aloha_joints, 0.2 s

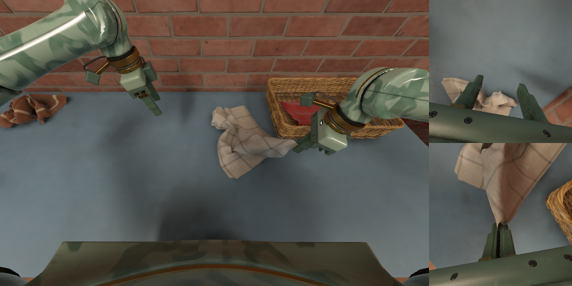R joints 110 72 -104 133 116 -85 16, 390 -248 137, 8 21 -97, 93 -36 -1, 3. L joints 96 44 -75 102 130 -113 21, 512 181 197, 4 -17 -98, 96 27 -1, 60. Torso joints 274. Base. Head 0 56. Camera 164 0 497, 56 0 -83, 0 -100 0
[1.675, 0.771, -1.316, 1.783, 2.264, -1.971, 0.364, 0.55, 1.925, 1.249, -1.815, 2.315, 2.029, -1.484, 0.285, 0.02, 0.274, 0.000, 0.000, 0.000, 0.001, 0.978]

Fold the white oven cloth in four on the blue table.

[1.676, 0.771, -1.317, 1.784, 2.264, -1.972, 0.365, 0.55, 1.906, 1.359, -1.822, 2.394, 1.998, -1.481, 0.272, 0.01, 0.274, 0.000, 0.000, 0.000, 0.002, 0.977]
